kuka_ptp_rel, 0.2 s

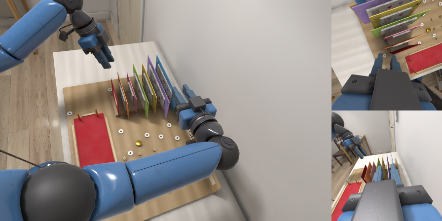R joints -2 45 36 79 -85 -100, 673 28 253, 1 98 -21, 100 0 4, 24. L joints 17 5 115 18 -102 -41, 504 276 174, 35 -20 -91, -50 -87 0, 25. Torso joints 750. Base. Camera 444 -284 692, 30 49 -82, 93 -34 14

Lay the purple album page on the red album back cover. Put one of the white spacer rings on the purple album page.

R: PTP_REL {A1 0.00, A2 0.12, A3 -0.41, A4 0.02, A5 0.06, A6 -0.29}
L: PTP_REL {A1 -0.01, A2 -0.02, A3 -0.13, A4 -0.01, A5 0.14, A6 -0.03}
SET_torso({t1 -18.5})
